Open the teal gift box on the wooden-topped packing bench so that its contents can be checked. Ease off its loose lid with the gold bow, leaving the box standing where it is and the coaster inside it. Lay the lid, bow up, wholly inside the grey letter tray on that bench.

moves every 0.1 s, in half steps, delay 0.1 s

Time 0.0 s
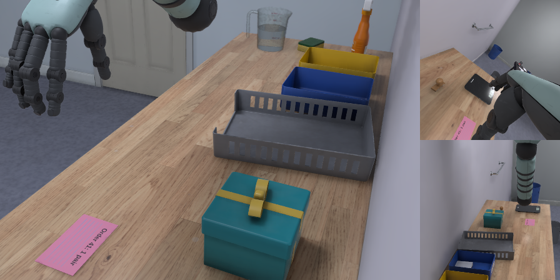C530 R458554375500600500461500408096t515488623i526605624m505606625r484606622l460602603e491549464

hold
B499497504
B497490515
B495481529
B494472543
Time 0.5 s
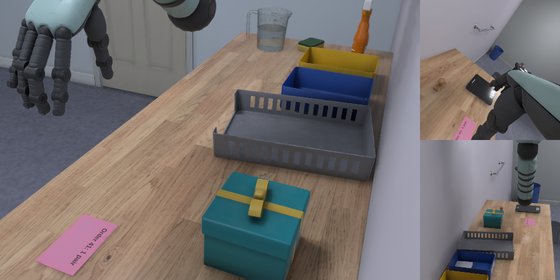C530 R460554375500600500464500407096t515488623i526605624m505606625r484606622l460602603e491549465

B492464554
B491457563
B490453569
B490452572
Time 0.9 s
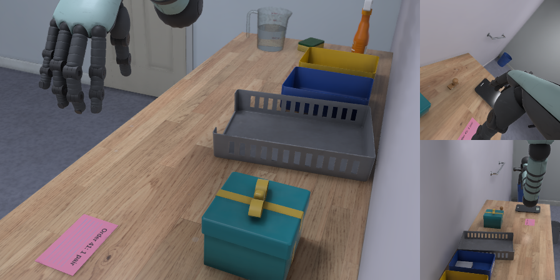C530 R468554378500600500480500402096t515488623i526605624m505606625r484606622l460602603e484549471

B490453571
B491455567
B492460561
B493466552
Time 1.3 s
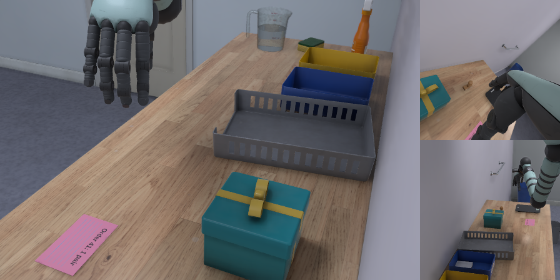C530 R478554384500600500502500400096t515488623i526605624m505606625r484606622l460602603e474549478

B494474540
B496483526
B498493511
hold
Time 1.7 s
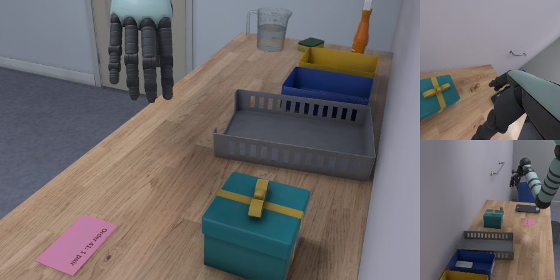C530 R483554387500600500512500401096t515488623i526605624m505606625r484606622l460602603e467549481

hold
hold
hold
R521516496497492505500t500501500i500499500m500499500r500499500l500499500
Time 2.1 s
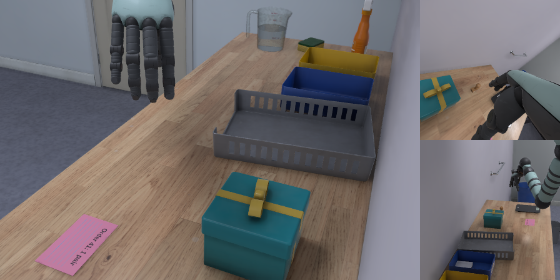C530 R483554387500600500512500401096t515488623i526605624m505606625r484606622l460602603e467549481

R545532491494482509500t500504501i500496501m500496500r500496500l501497502
R553538491494478509500t500507501i499493501m500492500r501492500l501495503
R547534490494478507500t500509501i499491501m500490500r501490500l502493504
R539528492497482505500t500511500i499490500m500489500r501490500l502493503e501498496
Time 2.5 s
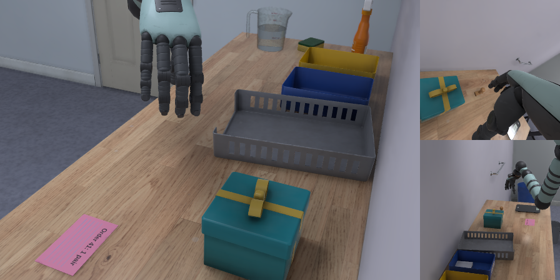C530 R491560385494600496525497403091t515494624i525599626m505600625r484600622l461598605e468549482

R530522494499486504500t500511500i499490500m500489500r501490500l502493503e496494489
R522518493500488502500t500511500i499490500m500489500r501490500l502492502e494492482
R526518495500486500500t500511500i499490500m500489500r501489500l502491502
R530522494500482500500t500511500i499489500m500489500r501489500l502490501
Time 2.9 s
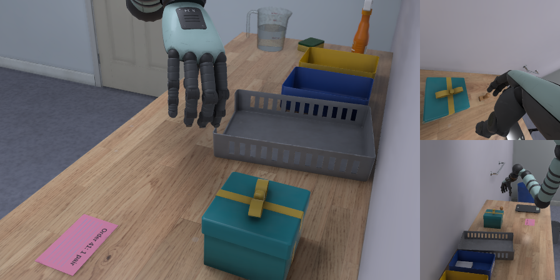C530 R498565384492599494536497407064t515507624i524586626m505586625r486587622l463587609e468548480

R539530492502474500500t500511500i499490500m500489500r501489500l502491500
R543536489502468500500t500501500i500500499m500499500r500495500l501493500
R543536489504466499500t500508499i500495499m500498499r500495500l501493500
R542536493505466497500t500499500i500497500m500498500r500498500l500501500
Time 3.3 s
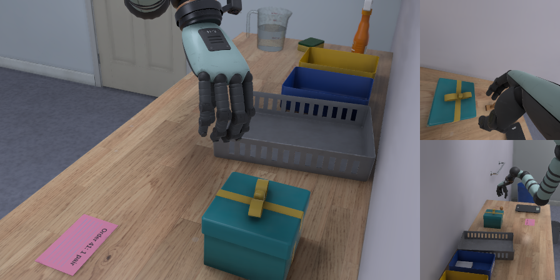C530 R506572382492599494555499416046t515516624i523578625m505577625r487576622l466577610e468546476

R539534490505466495500t500503500m500495500r500497500l500499500
R538538494507464495500t500499500m500499500l500498500
R537538492505464497500t501514498i500494499m500498499
R534542495505464497500t500501500i500498500m500498500l500501500
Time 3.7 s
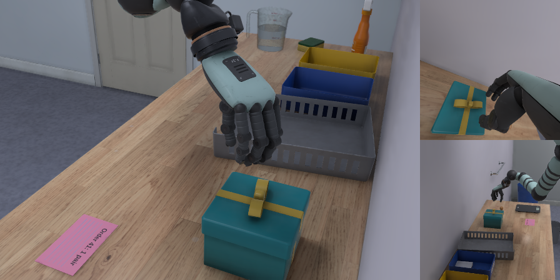C530 R515580381496600497575501434040t515519624i523574626m505574625r487573622l466574610e468540468

R529546496505464495500t500501500i500498500m500499500l500499500
R522546494503466495500t499496501i500501501m500499501
R513546499503470497500i500501500
R506534501502478498500
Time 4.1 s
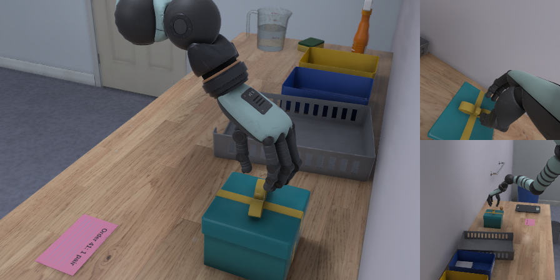C530 R521590380499600499590500456035t515522624i523571626m505572625r487572622l467573610e469533459

hold
hold
R498504500m500499500r500499500l500501500
R498520502500500500500t500504500i500496500m500496500r500496500l501498500
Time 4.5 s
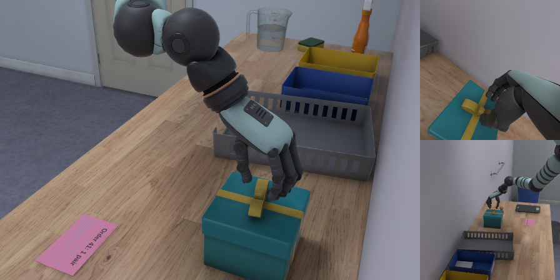C530 R521593380500600500593500463035t515522624i523572625m505572626r487572622l467573610e469530456

R499534504t500505500i500495500m500494500r500495500l501496500
R499536504t500505500i500495500m500494500r500495500
R500528500t500504500i500495500m500494500r500495500l501496500
R500516498t500504500i500495500m500494500r500495500l501494499
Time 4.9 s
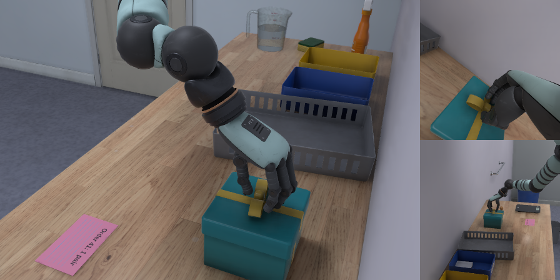C530 R521599380500600500593500463025t515527624i522567625m505565626r487567622l467569610e469530456

Rt500504500i500495500m500494500r500495500l501494499
R500502500t500504500i500495500m500494500r500495500l501494500
Rt500504500i500495500m500494500r500495500
Rt500499500i500495500m500499499r500494500l501496500
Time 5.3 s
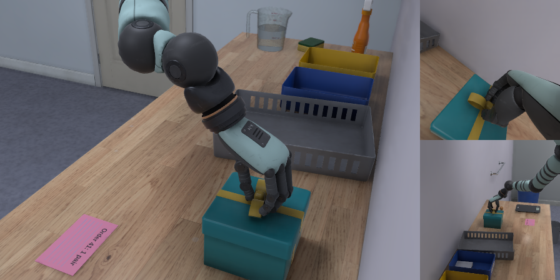C530 R521601380500600500593500463014t515531625i522561625m505559626r488561622l469562609e470530456

Ri499494500r501494500l501494500
Rt500505499i500499499m500497499r500499499l501493500
Rt501513497i500497498m500495499r500498499l501494500
Rt502519495i500495498m500494499r500498499
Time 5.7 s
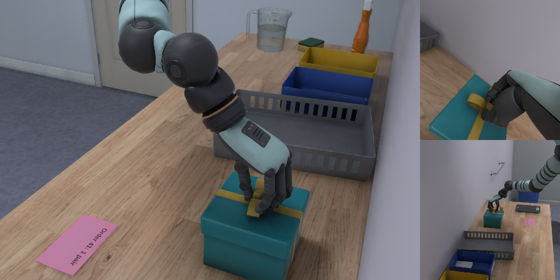C530 R521601380500600500593500463013t515529625i521558625m505557625r488557622l470555610e470530456

Rt502519494i499493497m500494498r500498499
R500498500i499492497
R500492500r500497499
R500484498t501517495m500493497r500498499
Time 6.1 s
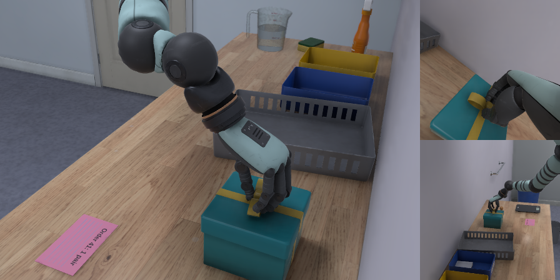C530 R521601380500600500593500463011t515532624i521558625m505557626r488558622l471553609e470530456

R500474498
R500466500
R500460500
R500460500
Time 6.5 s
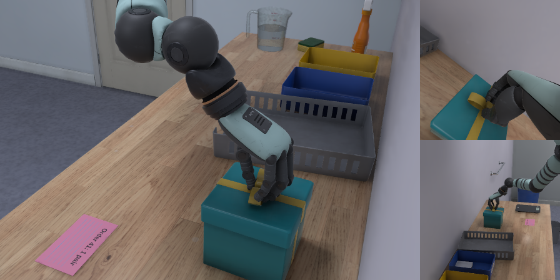C530 R521595380500600500593500463011t515532625i521558625m505557626r488557622l471553609e469530456

R500474498
hold
R500500502
hold
R501500504
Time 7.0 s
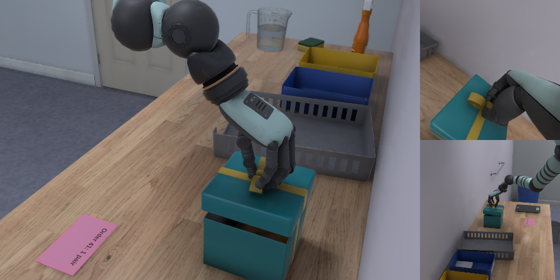C530 R521590380500600500593500463011t515532625i521558625m505557626r488557622l471553609e469530456

R513500525500498500500
R525500553500496500500
R537502576500496500500
R543500587500496500500
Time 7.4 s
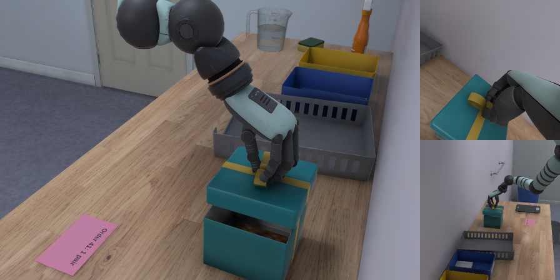C530 R524590386500600500593500464011t515532625i521558625m505557626r488557622l471553609e470534460

R548500592500494500500
R547502594500494500500
R547504594502494500500
R545506594502494500500m500492496r500499500
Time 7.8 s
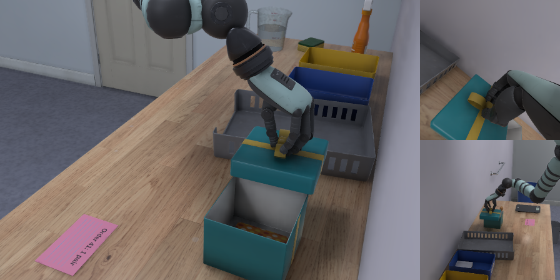C530 R534590406500600499595500467011t515532625i521558625m505557626r488557622l471553609e473544473

R547506594
R547510596500496500500
R545512594500494500500
R546512592500494498500
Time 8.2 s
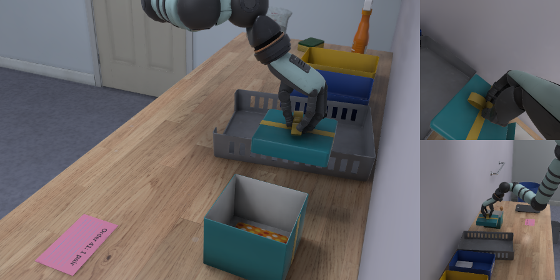C530 R544592427499600499596501471011t515532625i521558625m505557626r488557622l471553609e475551487

R548512592500494500500
R545512594502494500500
R545514594502494500500
R546518592500494500500
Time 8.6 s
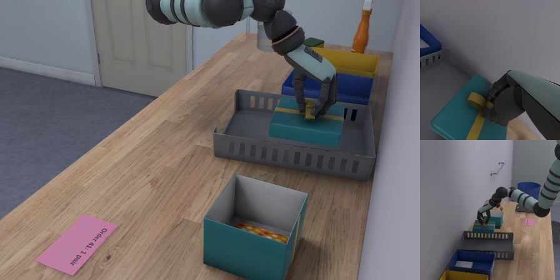C530 R554594448499600499597501475011t515532625i521558625m505557626r488557622l471553609e476555500

R543536583
R534556569500496498500
R517570543
R505572513
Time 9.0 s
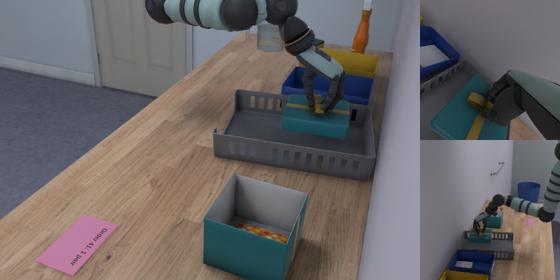C530 R563602466499600500598501479011t515532625i521558625m505557626r488557622l471553609e473558512

R498562500
R498546498
R500532498i500493498
R500522500
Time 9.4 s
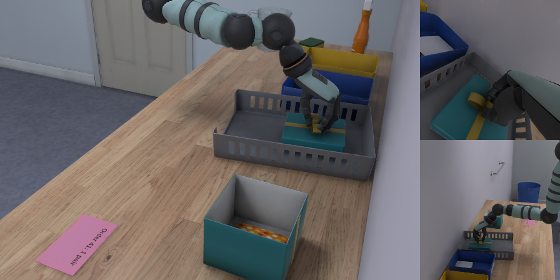C530 R564615468499600500598501479011t515532625i521558625m505557626r488557622l471553609e471558515

hold
hold
hold
Rt500508498i500496499m500496498
Rt500500501i500499500m500499500r500500501
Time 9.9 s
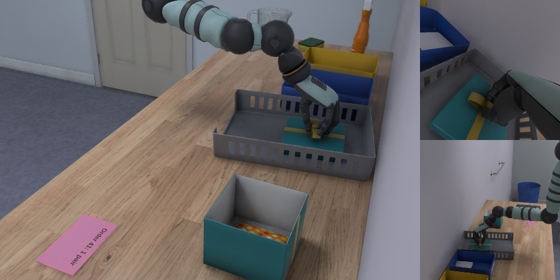C530 R564618468500600500598500479011t515532625i521558625m505557625r488557622l471553609e471558516

Rt500499500i500501500m500501500r500501500l500501500
hold
Rt500500499i500502500m500501500r500502499l500502500
R500498500m500501500r500502500l500502500
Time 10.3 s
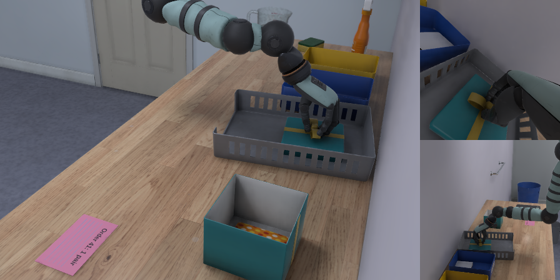C530 R564618468500600500598500479015t515529625i522559626m505558626r488558622l471554609e471558516

R500490500t500496500i500505500m500506500r500505500l499505500
R500476498t500493500i501508500m500511500r499509500l498510500
R500452498t500491500i501511500m500512500r499512500l497514500
R500428500t500491500i501511500m500511500r499512500l497512500
